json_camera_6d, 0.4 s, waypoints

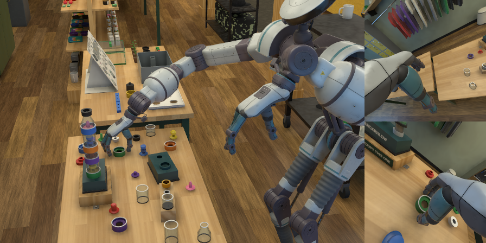R -302 136 2170, 1 89 45, -95 14 -26, 71, tips 22 12 153, 33 104 155, 9 103 154. L 194 51 1267, 0 89 45, 90 -20 39, 119, tips 22 14 152, 30 -130 154, 6 -130 154. Base. Camera 1123, -1 -89 -45
{"right": {"position": [-0.302, 0.136, 2.170], "rotation": [0.299, 0.428, -0.853, -0.954, 0.144, -0.262], "gripper": 0.071, "thumb": [0.022, 0.012, 0.153], "index": [0.033, 0.104, 0.155], "middle": [0.009, 0.103, 0.154]}, "left": {"position": [0.194, 0.051, 1.267], "rotation": [-0.433, -0.401, 0.808, 0.902, -0.197, 0.385], "gripper": 0.119, "thumb": [0.022, 0.014, 0.152], "index": [0.030, -0.130, 0.154], "middle": [0.006, -0.130, 0.154]}, "base": [0.000, 0.000, 0.000]}

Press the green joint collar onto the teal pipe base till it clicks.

{"right": {"position": [-0.301, 0.134, 2.169], "rotation": [0.299, 0.428, -0.853, -0.954, 0.144, -0.262], "gripper": 0.058, "thumb": [0.022, 0.019, 0.153], "index": [0.033, 0.096, 0.155], "middle": [0.009, 0.096, 0.154]}, "left": {"position": [0.194, 0.051, 1.267], "rotation": [-0.434, -0.403, 0.806, 0.901, -0.205, 0.383], "gripper": 0.119, "thumb": [0.022, 0.014, 0.152], "index": [0.030, -0.130, 0.154], "middle": [0.006, -0.130, 0.154]}, "base": [0.000, 0.000, 0.000]}
